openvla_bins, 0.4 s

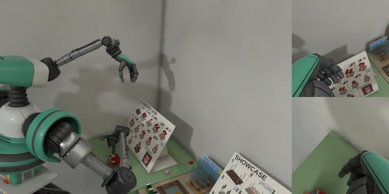R -201 300 1347, -9 88 47, -48 -45 75, 26, tips 15 18 124, 15 75 126, 7 43 74, -10 40 66, -22 39 60. L -91 -91 1204, 2 100 3, -91 3 -42, 45, tips 15 -17 124, 21 -77 125, 4 -77 125, -13 -77 122, -28 -80 109. Base. Camera 878, 3 -92 -38

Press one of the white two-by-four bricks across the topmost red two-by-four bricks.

126 143 127 127 128 128 66 127 128 128 128 128 128 128 128 128 128 128 128 128 128 128 128 128 128 128 128 128 120 128 128 128 128 128 128 128 128 128 128 128 128 128 128 128 128 128 128
